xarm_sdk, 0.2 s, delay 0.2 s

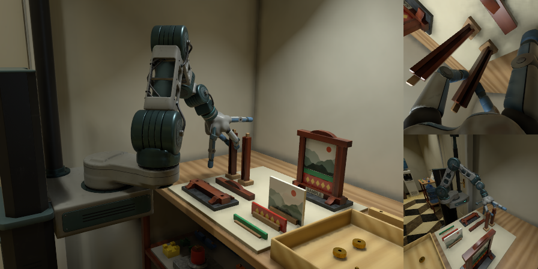R 582 103 151, 65 0 -76, 0 100 0, 21, tips 0 -20 158, 124 0 138, 0 20 158, -124 0 138. Camera -208 -904 482, 53 82 -22, 84 -54 1
arm.set_servo_cartesian([582.4, 103.2, 151.3, -179.9, 40.2, -179.9])
arm.set_gripper_position(112)
arm.move_thumb(0.0, -19.7, 157.7)
arm.move_index(123.8, 0.0, 138.4)
arm.move_middle(0.0, 20.4, 157.8)
arm.move_ring(-124.1, 0.0, 138.0)

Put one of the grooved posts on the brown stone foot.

arm.set_servo_cartesian([582.4, 103.2, 152.5, -179.9, 40.2, -179.9])
arm.set_gripper_position(15)
arm.move_thumb(0.0, 3.8, 143.2)
arm.move_index(113.9, 0.0, 147.0)
arm.move_middle(0.0, -14.3, 134.3)
arm.move_ring(-112.7, 0.0, 146.8)
